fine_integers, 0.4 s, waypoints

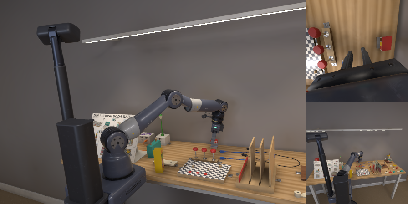R 586 -327 80, -6 24 -97, 98 21 -1, 28. Base. Camera -824 -749 618, 85 49 -18, 48 -87 -10
58600,-32736,8024,-18464,-22828,-2192,2788,0,0,0

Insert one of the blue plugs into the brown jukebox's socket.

58621,-32740,8021,-18463,-22832,-2185,2788,177,-6611,-9
